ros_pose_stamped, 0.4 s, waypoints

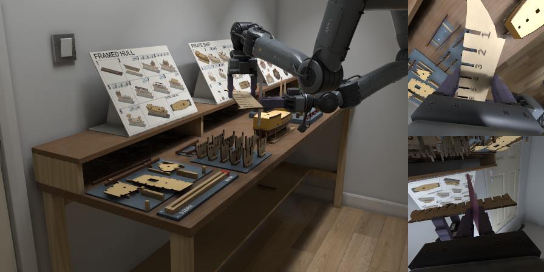R 332 76 1013, 82 57 1, -57 82 0, 16. L 433 31 1024, 0 0 -100, -82 -57 0, 69. Base. Camera -147 1286 1277, 48 -83 -28, -86 -50 -1
right_pose: {position: {x: 0.3322, y: 0.0763, z: 1.0133}, orientation: {x: -0.210, y: 0.670, z: 0.212, w: 0.680}}
right_gripper: {position: 0.0156}
left_pose: {position: {x: 0.4329, y: 0.0314, z: 1.0245}, orientation: {x: 0.887, y: -0.461, z: 0.001, w: 0.000}}
left_gripper: {position: 0.0692}
base: {forward: 0.0000, left: 0.0000, turn_left: 0.000}

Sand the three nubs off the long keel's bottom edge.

right_pose: {position: {x: 0.3055, y: 0.1264, z: 1.0083}, orientation: {x: -0.203, y: 0.656, z: 0.218, w: 0.693}}
right_gripper: {position: 0.0003}
left_pose: {position: {x: 0.4329, y: 0.0327, z: 1.0252}, orientation: {x: 0.884, y: -0.468, z: 0.001, w: 0.000}}
left_gripper: {position: 0.0596}
base: {forward: -0.0004, left: -0.0001, turn_left: 0.000}
